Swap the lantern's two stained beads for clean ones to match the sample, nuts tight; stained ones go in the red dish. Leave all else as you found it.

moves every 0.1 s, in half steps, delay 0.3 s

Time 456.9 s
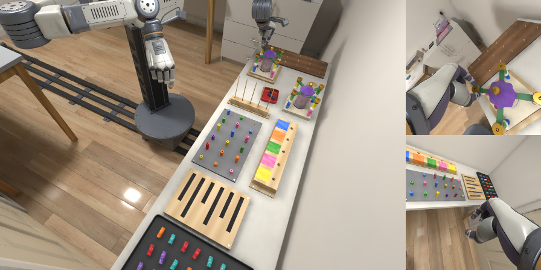C554 R473631401500600500537500407018t515524625i515569626m506543574r490540566l478539560e384583397 L581654499500600500432500427006t516468624i517438625m507456564r490459557l479459552e579586558

L498500501500606500500t500493498i500507498
L500500500500606500500t500491498i501509497
L500502500498606501500t500489497i502511496
L500500500498602501500t500488496i502512496
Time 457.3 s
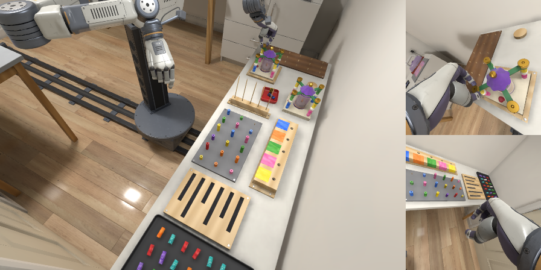C554 R473631401501600500537500407018t515524625i515569626m506543574r490540566l478539560e384583397 L580654499500600500401500484008t516469624i516438626m507455563r490457556l478458551e575587576

L500500500497598500500t500485495i502514495
L501500502497592500500t500484495i502515495
L501500502500584500500
L500500500500580500500
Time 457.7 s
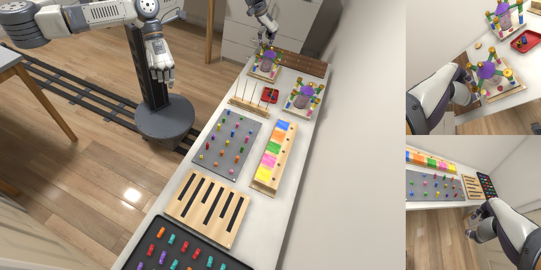C554 R473631401501600500537500407018t515524625i515569626m506543574r490540566l478539560e384583397 L580654499500600501417499556007t516469624i515438625m507455563r490457556l478458551e564592596

L502500499498576501500
L503500500498576501500
L503500500498576501500
L502500499500580500500
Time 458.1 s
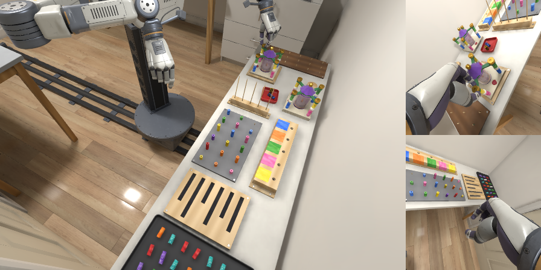C554 R473631401501600500537500407018t515524625i515569626m506543574r490540566l478539560e384583397 L580654499501600501464499593007t516468624i515438625m507455563r490457556l478458551e560592602

L502500499500584500500
L502500499500592500500
L502500499501600502500e546484429
Re498496501 L502500499501606502500e548476415
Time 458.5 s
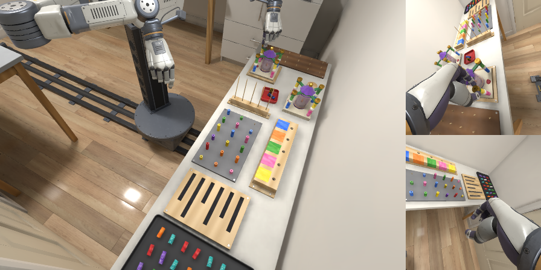C554 R473631401501600500537500407018t515524625i515569626m506543574r490540566l478539560e384583397 L580654499501600500519500598006t517468624i515438625m507455563r490457556l478458551e564591597

L500500497500606500500t499485495i503516494
L500500497502608499500
L499500498503608500500e534484400
L499500498503608500500
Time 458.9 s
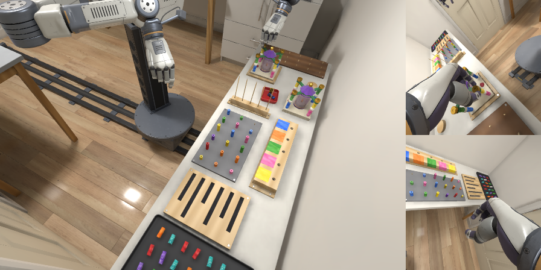C554 R473631401500600500537500407018t515524625i515569626m506543574r490540566l478539560e384583397 L581654499500600499578500562006t517468624i515438625m507455563r490457556l478458551e573588582

L500500497503608500500
L500500497502608499500e515486415
L499500498503608498500t497485495i502515495
L499500498503596498500
